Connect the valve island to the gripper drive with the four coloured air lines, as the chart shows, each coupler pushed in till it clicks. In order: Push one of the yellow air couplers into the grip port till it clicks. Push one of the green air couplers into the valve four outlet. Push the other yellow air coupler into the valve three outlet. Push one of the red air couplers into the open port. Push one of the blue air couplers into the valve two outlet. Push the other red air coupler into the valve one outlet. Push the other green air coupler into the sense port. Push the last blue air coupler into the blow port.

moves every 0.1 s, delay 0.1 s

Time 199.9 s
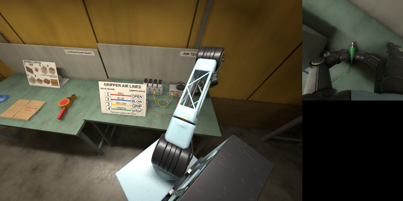C549 R625721472489591541593495536009t500482657i530602673m500514660r470615664e576575386

R504467479500501500500t500511494i500493503m500482490r500492505
R500465469500502500500t500508496i500494503m500487493r500492505e490463481
R492464463500505498500t500510495i500496501m500485491r500492505e480456479
R484466462501507496500t500513493i500499500m500480488r500492505e474452475
R478468461501509494500t500514491m500478485r500491504e465453476
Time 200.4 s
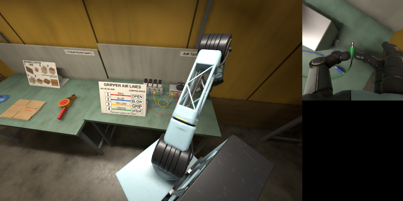C549 R624703457493590542595493531009t500482658i530592677m500514660r470603672e571557377

R477469461501511492500t500516490i500502499m500475483r500493504e457456477
R474471463501512493500t500517489m500473481r500495502e458460476
R474474463501512496500e467464472
R477480468501511500500e477472474
R478489476500509504500
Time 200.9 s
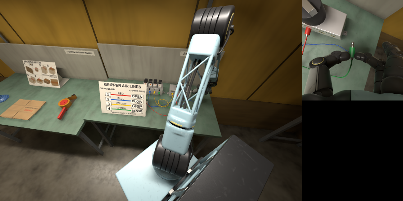C549 R611686436512588545598482508009t500482658i530594676m500514660r470594676e551531359

R476501486498508508500
R473514494497508512500
R469525501497507514500
R466534505496507514500
R464538507496507511500
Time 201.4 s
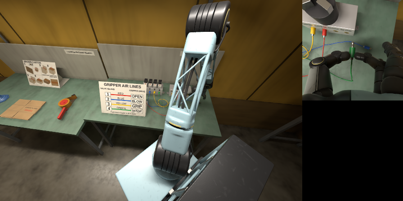C549 R597692432502591541600500495009t500482658i530594676m500514660r470594676e548531360

R464540508498505506500
R468536507499503503500
R475530505
R482521504
R488514502
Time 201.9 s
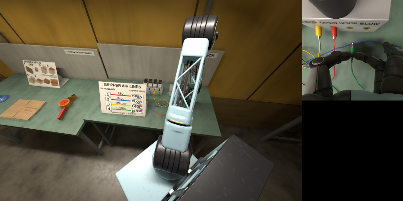C549 R580711435497593537599509488009t500482658i530594676m500514660r470594676e548542372

R494507501t500516490m500475483
Rt500513492i500497502m500479487r500497501
Rt500510495i500494503m500484491r500494502
Rt500508496i500497502m500487493r500497502
Ri500500499r500501500
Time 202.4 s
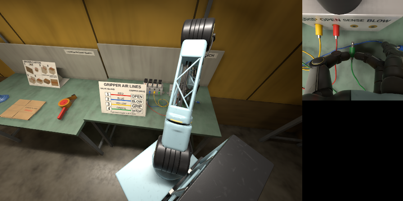C549 R578714436497593538599509488009t500482658i530591678m500514660r470590677e548544375

Ri500503499r500503499
hold
hold
R500500505500501500500
R500499509500502500500i500501499r500501499
R501499511500502500500
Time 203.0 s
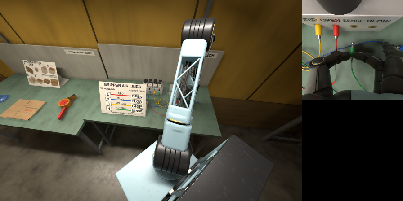C549 R578714437497593538599509487009t500482658i530593677m500514660r470593677e548544375

R501500511500503500500
R501500511501503500500
R500499511501502500500
R501499510
R501499510
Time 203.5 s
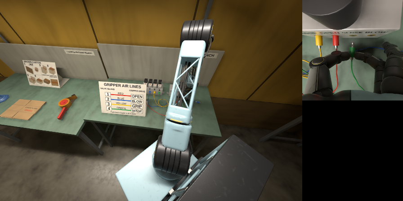C549 R579714443498592538598509483009t500482658i530594676m500514660r470594676e547546376

R501500509
R501500507
R501500506
R501499507
R501499507
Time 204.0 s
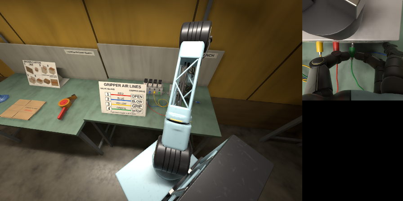C549 R579714447498592538598509483009t500482658i530594676m500514660r470594676e547547378

R501500507t500510494m500484490r500501500
R501500508t500511493m500482488
R500500509t500513492m500479486
R500500508t500515491m500476484
Rt500516490m500474482
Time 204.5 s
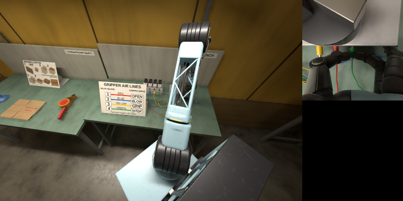C549 R580714450498592538598509483009t500482657i530595676m500514660r470595676e546548379

Rt500517489m500473481
hold
hold
R499500503
R499500501t500513492m500478486
R499500500t500505498i500499500m500492496
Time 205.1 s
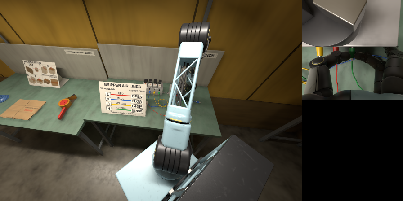C549 R580714450498592538598509482009t500482657i530596676m500514660r470595676e547548379

Rt500499500i500500501m500499500
Ri500501500m500501500
Rt500498500i500499500m500501500
Ri500499500m500501500
Rt500498500i500499500
R498500495t500498500
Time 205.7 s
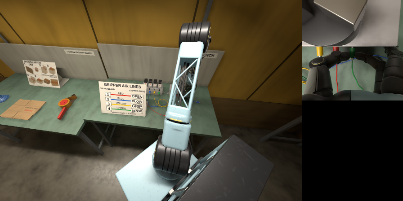C549 R580714450498592538598509482012t500481657i530596675m500516660r470595676e547548378

R497501489t500501501i500528482r500530481
R498504488t500505501
R500505492
R501504497t500505500
Rt500499500
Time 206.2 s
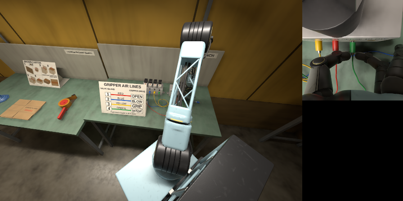C549 R579715446498592538598509483010t500484658i530622659m500517661r470623659e548547377

R500499502t500505496i500498502m500489494r500499501
R501499505t500511492i500493506m500478487r500495504
R501499506t500517489m500473482r500491507
R501498508i500492506r500492506
R502498510t500517489i500492506m500477485r500492506
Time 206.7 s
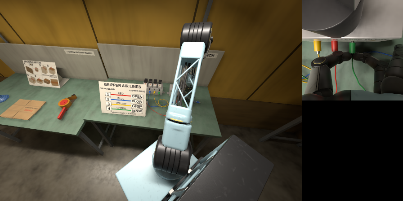C549 R579716446498593538598509483001t500485657i530619662m500510657r470619662e548548378

R502498512i500492506m500477486r500492505
Rt500517489i500492505r500492505
R501497508i500492505r500492505
Rt500518489i500494504r500492505
Ri500493504m500476485r500492505
